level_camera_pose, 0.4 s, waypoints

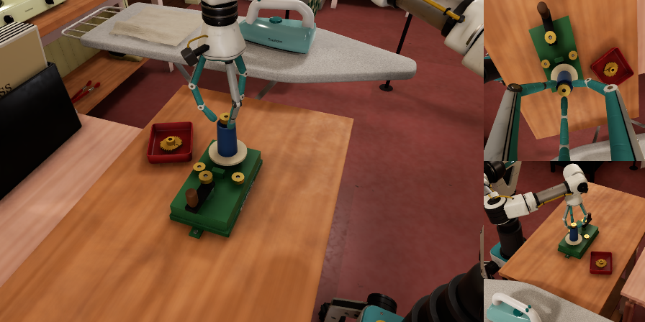R -37 430 567, 0 100 0, -39 0 92, 37, tips 0 -25 200, 21 13 200, -22 12 199. Camera 598, -1 70 71, 100 1 0
R491607392500600500461500592037t500500500i500500500m500500500

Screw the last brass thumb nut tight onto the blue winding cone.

R491607392500600500401500517037
